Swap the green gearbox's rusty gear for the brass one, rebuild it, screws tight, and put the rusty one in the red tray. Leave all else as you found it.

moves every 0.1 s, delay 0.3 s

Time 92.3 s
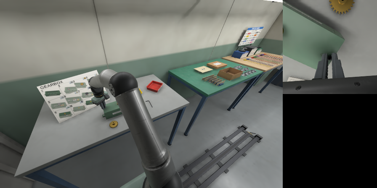C538 R431644384500600500461500408008e489551323

R500500500500442500500
R500500499500442500500
R500500500500442500500
R500500500500441500500
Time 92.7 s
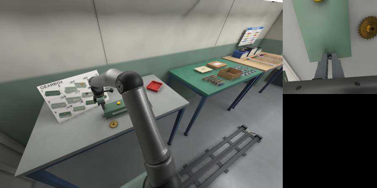C538 R431644384500600500548500412008e494553328

R500500500500441500500
R500500499500442500500
R500500500500455500500e511508512
R500500500499479500500
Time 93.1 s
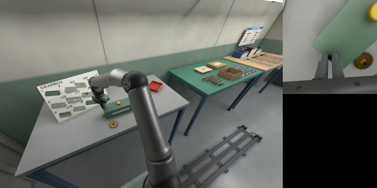C538 R431644384500600500599500483008e499555333

R500500500499495500510
R500500500500500500508
hold
hold
